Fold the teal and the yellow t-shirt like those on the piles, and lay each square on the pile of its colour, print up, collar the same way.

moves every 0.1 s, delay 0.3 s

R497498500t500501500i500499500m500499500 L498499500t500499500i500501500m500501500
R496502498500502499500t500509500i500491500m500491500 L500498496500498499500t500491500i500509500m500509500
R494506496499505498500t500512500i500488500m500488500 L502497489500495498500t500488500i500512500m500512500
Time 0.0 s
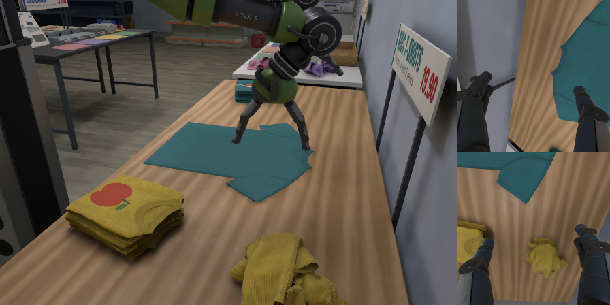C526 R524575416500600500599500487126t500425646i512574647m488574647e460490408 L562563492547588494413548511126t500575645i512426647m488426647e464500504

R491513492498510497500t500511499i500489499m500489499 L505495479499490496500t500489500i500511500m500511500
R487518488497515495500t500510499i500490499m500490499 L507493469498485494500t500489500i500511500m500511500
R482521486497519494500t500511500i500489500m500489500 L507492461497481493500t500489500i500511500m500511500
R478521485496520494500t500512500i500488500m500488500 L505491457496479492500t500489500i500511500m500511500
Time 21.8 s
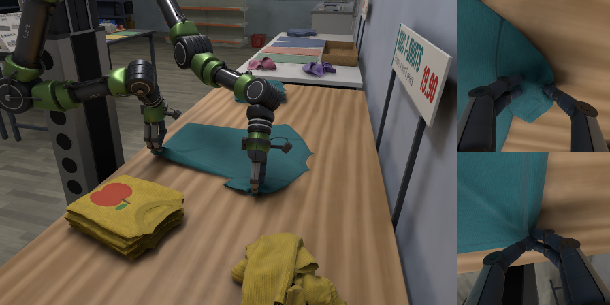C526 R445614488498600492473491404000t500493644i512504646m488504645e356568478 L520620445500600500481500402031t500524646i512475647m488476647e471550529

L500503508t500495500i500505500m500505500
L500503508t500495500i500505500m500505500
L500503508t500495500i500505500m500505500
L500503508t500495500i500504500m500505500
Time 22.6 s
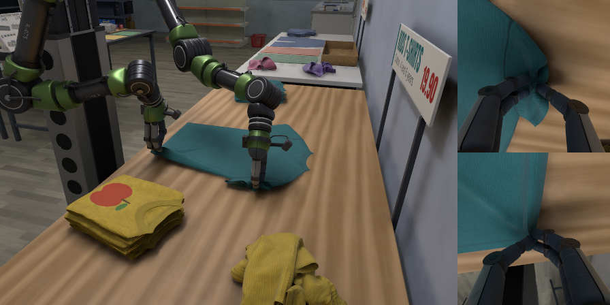C526 R445614488498600492473491404000t500493644i512504646m488504645e356568478 L521620448500600500481500402008t500512645i512486646m488488646e470552532

L500503507t500496500i500504500m500504500
Lt500501500i500504500m500504500
Lt500501500i500504500m500505500
Li500505500m500505500
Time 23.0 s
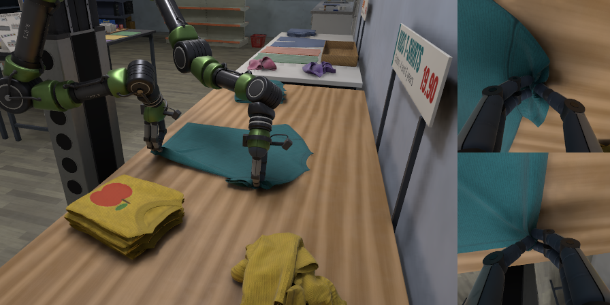C526 R445614488498600492473491404000t500493644i512504646m488504645e356568478 L521620449500600500481500402001t500509646i512490646m488492647e470553533

Li500505500m500506500
Li500506500
Li500506499m500502499
Lt500492497i500506497m500507497
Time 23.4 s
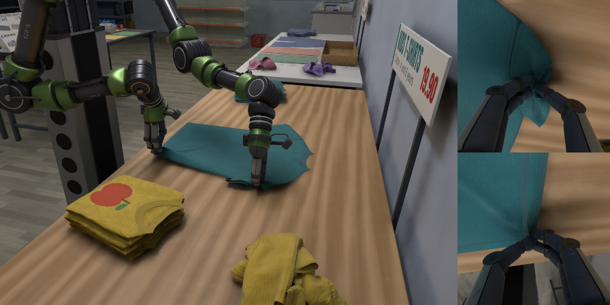C526 R445614488498600492473491404000t500493644i512504646m488504645e356568478 L521620450500600500481500402000t500511646i512494647m488495648e470553534

Lt500479489i500515491m500517491
Lt500469480i500524485m500526485
Lt500467478i500526484m500527483
hold
Lm500527484
hold
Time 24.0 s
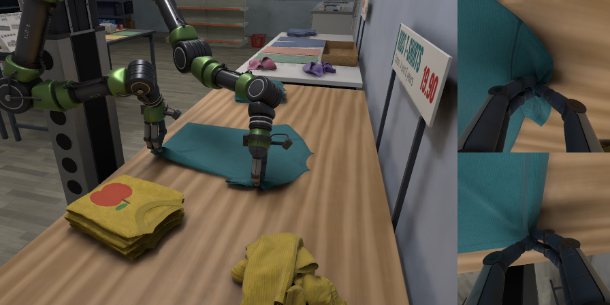C526 R445614488498600492473491404000t500493644i512504646m488504645e356568478 L521620450500600500481500402000t500510645i512496646m488497646e470553534

R500499501499500500500 L499499503499501500500
R500499502497500501500 L500495505497501501500
R500499504495500502500 L502488508494501501500
R500499505493500502500 L503481511492501502500i500525485
R500498507492500502500 L504476513490502503500
R501498507491500502500 L504475515489502503500
